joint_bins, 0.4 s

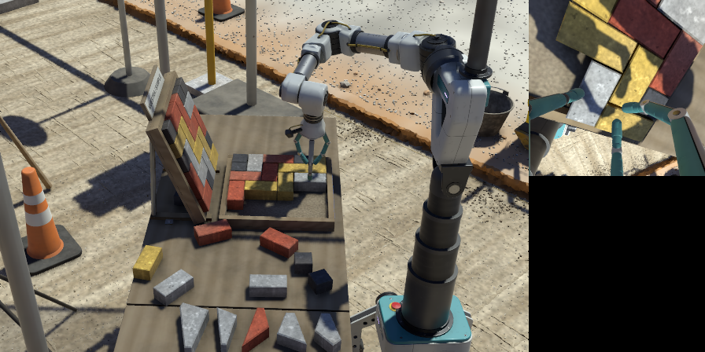R joints 81 46 -89 115 -102 100 -13, 399 -179 935, -2 -22 -98, -13 -97 22, 48, tips 0 -61 199, 14 8 199, -13 8 199. Torso joints 408. Base. Camera 647 1798 2288, -4 -82 -58, -100 5 0

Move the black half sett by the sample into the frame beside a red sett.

126 160 131 148 129 121 214 74 128 123 128 128 128 128 128 128 128 127 128 128 128
